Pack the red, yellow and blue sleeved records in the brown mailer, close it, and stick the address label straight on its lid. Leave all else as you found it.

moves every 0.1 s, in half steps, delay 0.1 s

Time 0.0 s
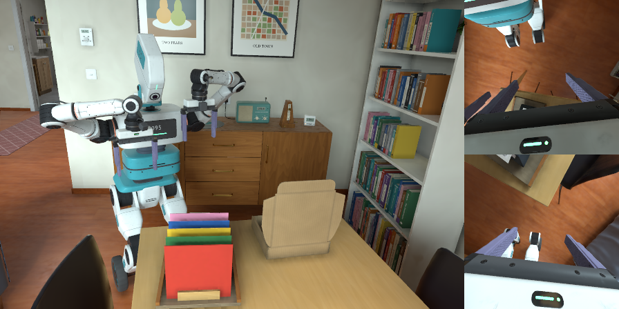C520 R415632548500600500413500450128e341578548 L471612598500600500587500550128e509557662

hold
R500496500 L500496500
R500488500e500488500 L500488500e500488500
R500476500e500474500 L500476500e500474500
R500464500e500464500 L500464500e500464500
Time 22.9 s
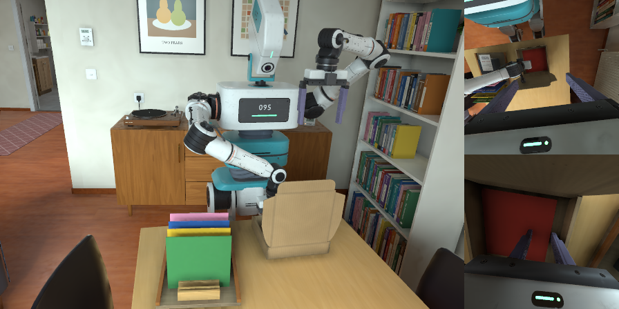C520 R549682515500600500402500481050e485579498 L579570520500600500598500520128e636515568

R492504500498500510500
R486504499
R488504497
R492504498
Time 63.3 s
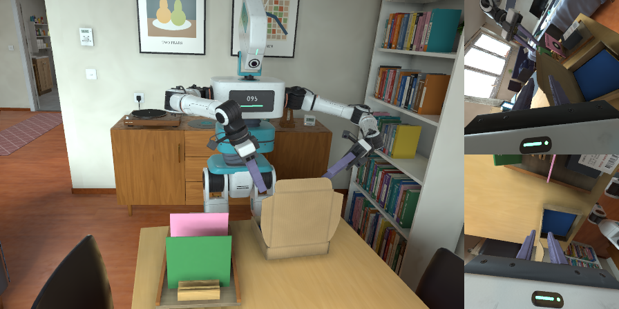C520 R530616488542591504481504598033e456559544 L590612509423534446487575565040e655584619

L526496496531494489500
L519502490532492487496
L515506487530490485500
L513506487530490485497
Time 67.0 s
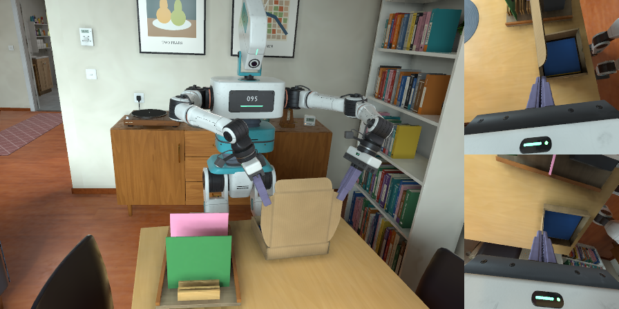C520 R536630488542591503482504598002e460566543 L598630500459590487481505598002e632566583

R499500504500528498500 L499500506500472500500
R501500506500534498500 L499500506500466500500
R501500506500536498500 L499500506500464502500
R501500506500534498500e472476506 L497500505500464502500e521482525
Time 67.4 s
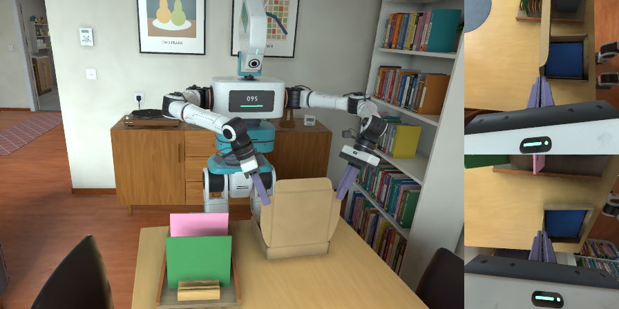C520 R536630489543590493507505600002e452563544 L598630501463590477457505590002e639565590

R503500507500534498500 L497500505501464502500
R503500507500536498500 L497500505501464502500
R503500507500536498500 L497500505501464502500
R503500507502536499500 L495500505501464502500
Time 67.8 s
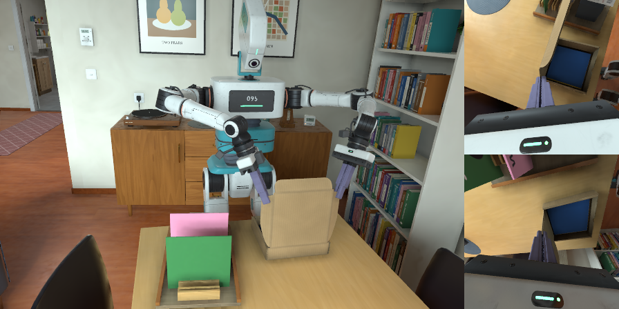C520 R536630490541590483529505595002e449559545 L597630502468589469437505578002e642562594

R503500505502536499500 L495500503501464502500
R503500505500534498500 L495500503501464502500
R505500505500534498500 L495500505501464502500
R505500505502536499500 L495500505501464502500
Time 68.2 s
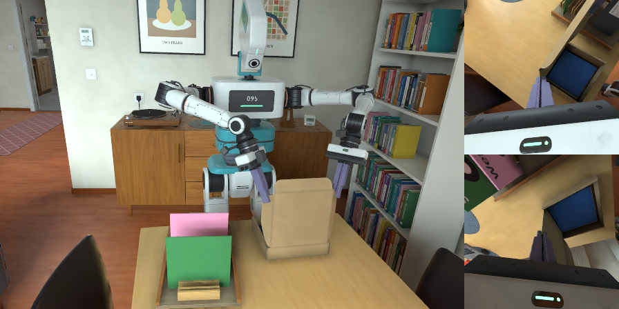C520 R537630491537589473553504584002e448555546 L596630503476589461419504558002e644559596

R505500505502536499500 L495500503501464502500
R503500505500536498500 L493500503501464502500
R505500505500536498500e526474504 L493500503501464502500e488478491
R505500505500534498500 L493500503501464502500
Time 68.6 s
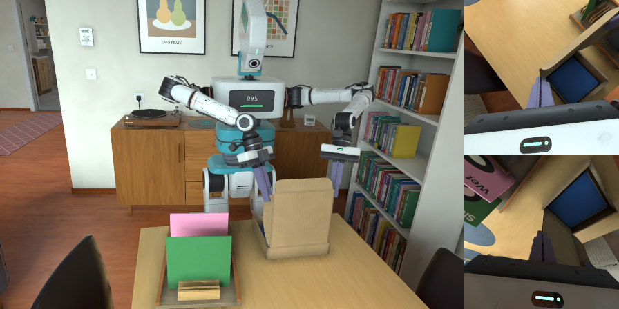C520 R538630493529589464574503567002e452550547 L595630504486588455406503534002e643556597

R505500503500532498538 L495500503501466502538
R503500503500520498500 L496500501502478500500
hold
R500500500500502500500
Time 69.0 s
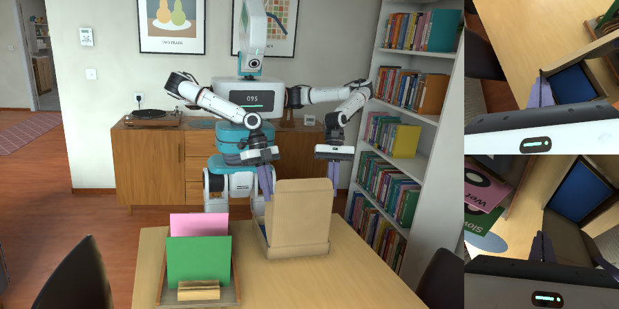C520 R539630493523588459585502552014e457546547 L594630504495588454401502515002e640552594

hold
hold
hold
R497500497 L506500501
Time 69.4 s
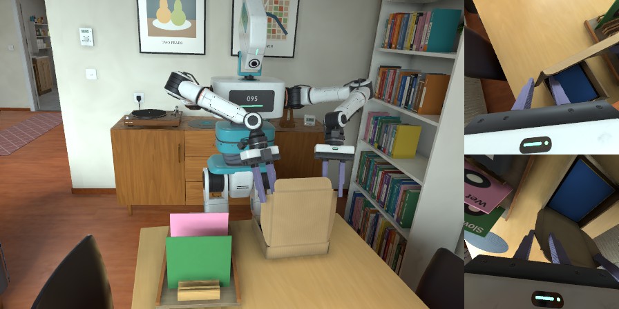C520 R539630493523589459586502552040e458546547 L594630504495589454401502515040e640552594

R491500496502500499500 L510500500500500502500
R490502500507504489500 L509502504501496513500
R490504506511508480500 L506506510503492523500
R489506510514508475500 L505506512503492530500
